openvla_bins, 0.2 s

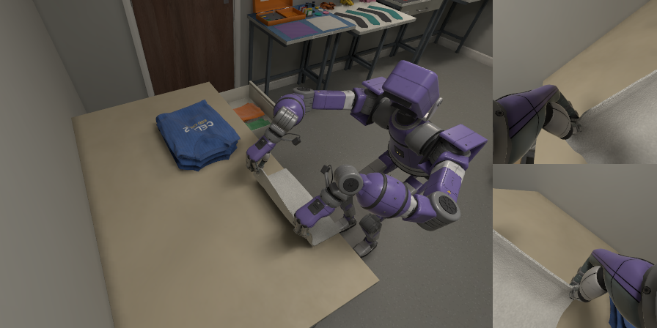R 44 23 1068, -3 68 73, -88 33 -34, 0, tips 11 40 125, 19 50 125, 4 52 126, -13 47 122. L 178 203 899, -3 69 72, 88 -33 35, 0, tips 16 -41 124, 20 -54 126, 4 -52 125, -12 -47 121. Base. Camera 1697, 2 -69 -73

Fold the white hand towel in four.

142 121 131 120 120 136 2 128 128 128 128 128 128 128 128 128 128 128 128 141 121 132 121 120 135 0 128 128 128 128 128 128 128 128 128 128 128 128 128 128 128
